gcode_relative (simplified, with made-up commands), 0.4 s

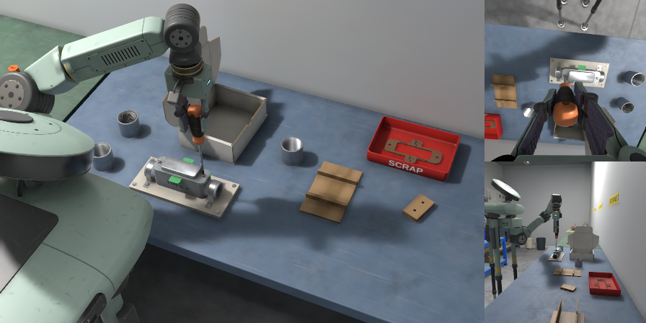R 570 -45 243, 0 -1 -100, -10 100 -1, 31. Base. Camera -342 -640 1249, 61 32 -72, 43 -90 -5

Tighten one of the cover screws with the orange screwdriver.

G91 G1 X-1.8 Y-0.5 Z-0.8 A0.1 B0.5 C49.7 S0.2
